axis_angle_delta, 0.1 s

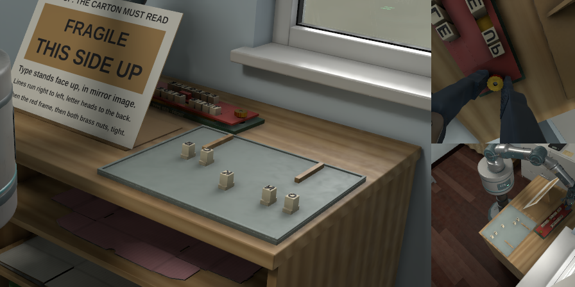R 633 383 38, -1 -1 -100, -89 46 0, 29. Base. Camera -241 -1151 576, 56 74 -37, 81 -58 6

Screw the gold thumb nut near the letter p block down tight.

position: 0.5 0.5 0.0; rotation: 0.01 -0.02 -1.00 27.7; gripper: 1.9
base: 0.0 0.0 0.0
